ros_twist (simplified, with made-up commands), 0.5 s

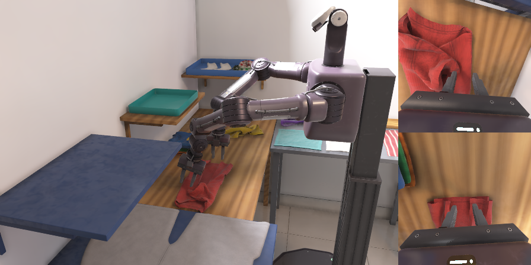R 545 -144 834, 3 0 -100, -100 0 -3, 37. L 614 146 843, 29 0 -96, 96 0 29, 37. Base. Camera 161 1365 1624, 28 -88 -39, -96 -29 -3

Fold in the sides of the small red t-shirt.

right_twist: {linear: {x: -0.043, y: 0.023, z: 0.058}, angular: {x: 0.00, y: -0.02, z: 0.00}}
right_gripper: {position: 0.044}
left_twist: {linear: {x: -0.071, y: 0.022, z: 0.066}, angular: {x: -0.01, y: 0.16, z: 0.00}}
left_gripper: {position: 0.044}
cmd_vel: {linear: {x: 0.000, y: 0.000}, angular: {z: 0.000}}
